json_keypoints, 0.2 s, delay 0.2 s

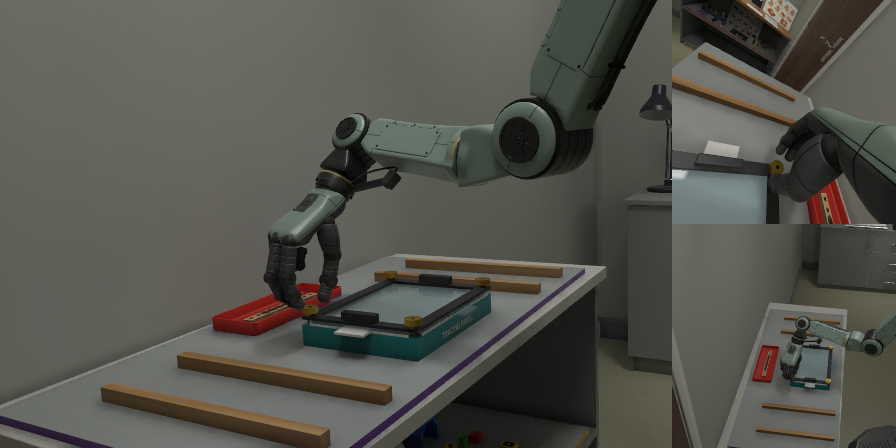R 581 -219 92, 1 -1 -100, 71 71 0, 31, tips 20 31 148, 30 81 150, 8 81 150, -14 48 80. Base. Camera 274 880 370, 23 -96 -15, -97 -22 -6
{"arm": {"points": [580.7, -218.1, 212.4, 563.4, -237.3, 92.4, 599.5, -201.2, 92.3], "thumb": [19.8, 31.3, 148.4], "index": [30.4, 81.5, 149.8], "middle": [8.3, 81.4, 149.9], "ring": [-13.9, 48.1, 79.7]}, "base": [0.0, 0.0, 0.000]}

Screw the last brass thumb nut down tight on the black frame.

{"arm": {"points": [580.8, -220.4, 206.2, 575.8, -245.4, 86.1, 586.7, -194.9, 86.3], "thumb": [19.9, 31.8, 148.5], "index": [30.6, 81.9, 149.7], "middle": [8.2, 81.8, 150.0], "ring": [-13.9, 48.0, 79.1]}}
